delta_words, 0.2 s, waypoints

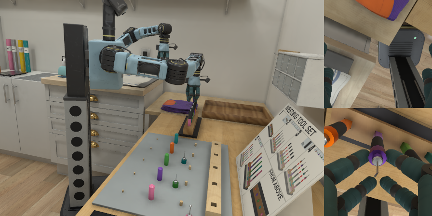R 189 320 1241, 0 100 0, 14 0 -99, 15, tips 19 -16 131, 19 15 131, -19 10 130, -19 -9 129. L 15 168 1511, 0 100 0, 21 0 -98, 112, tips 19 66 131, 19 -66 131, -19 -66 131, -19 66 131. Base. Camera 466, 2 29 96, 100 -6 0

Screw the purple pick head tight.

R away 1 cw 4 close 1i500500500m500500500r500500500 L right 0 B500500500
